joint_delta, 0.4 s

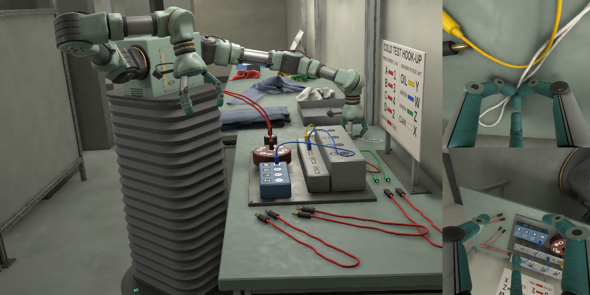R joints 127 54 -113 116 128 -99 -22, 476 -290 291, 26 -4 -97, -32 94 -13, 100, tips 0 -58 147, 50 29 147, -50 29 146. L joints 71 48 -83 52 112 -92 15, 569 481 -2, 0 0 -100, -96 29 0, 4, tips 0 11 131, 9 -5 130, -8 -5 130. Torso joints 380. Base. Camera 1365 -1207 561, -64 71 -29, 76 65 -8

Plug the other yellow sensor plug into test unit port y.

R500500500500500500500501t500500500i500500500m500500500 L512510499519507484516496t500495498i494504496m506504496 B500500500
